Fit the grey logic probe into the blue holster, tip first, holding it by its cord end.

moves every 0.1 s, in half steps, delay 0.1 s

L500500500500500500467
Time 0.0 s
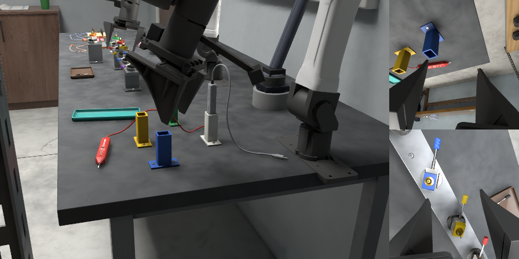C522 R443565564478592467403479507075 L490563409457590506467490406075

L507502507504506501500
L519504521509514503500
L529506536513524507500
L535506544516530509500
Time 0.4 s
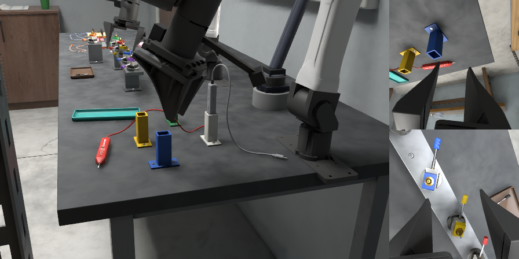C522 R443565564478592467403479507075 L492563412456589513460493409042

L535506547517532514500
L537506548517532514500
L537506548519534512500
L536504550519534512500
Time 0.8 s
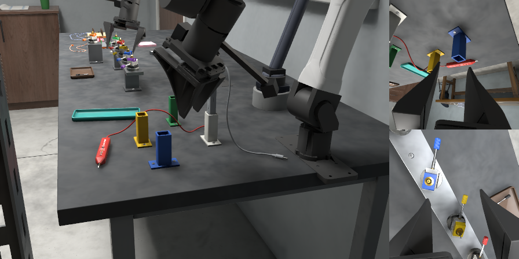C522 R443565564478592467403479507075 L499564420453582532442499419042

L536504550519534512500
L537502551519534512500
L537502548520534514500
L534502548520534514500
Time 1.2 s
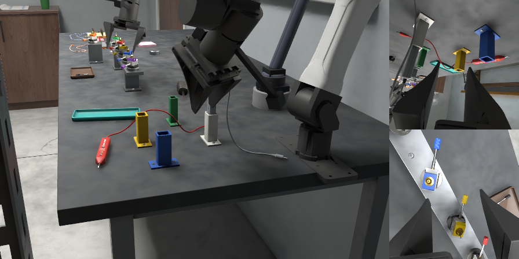C522 R443565564478592467403479507075 L505564429456574551425502434042

L534504548520534514500
L533504550520534514500
L527504544520530511500
L522502537517524508500
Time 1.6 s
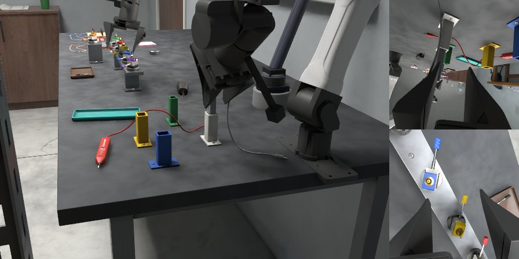C522 R443565564478592467403479507075 L510565437464564568412502452042

L515502525511516505500
hold
L504502507
L504502504
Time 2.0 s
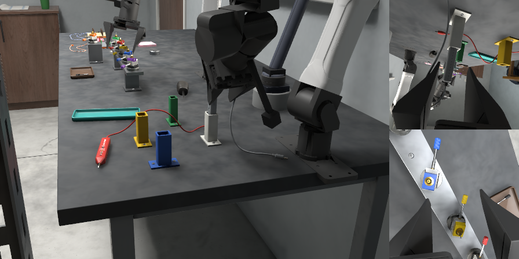C522 R443565564478592467403479507075 L512565440468561573409501459042

hold
hold
hold
L494502521506506503500
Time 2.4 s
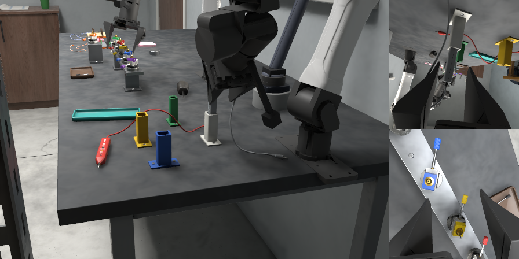C522 R443565564478592467403479507075 L512565440468561573409501459042

L486506539504512507500
L482510554503514506500
L485512557503512503500
L487512549501510501500
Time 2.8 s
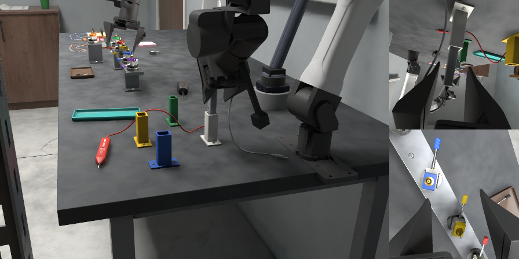C522 R443565564478592467403479507075 L509566448471559576406499466042

L491512536
L496508521
L500504511500502500500
hold
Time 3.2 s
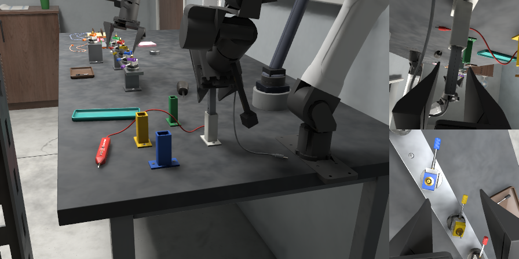C522 R443565564478592467403479507075 L508568453473558577405498468042

hold
L503504500500500500460
L503504500500500500460
L501502501500500500467
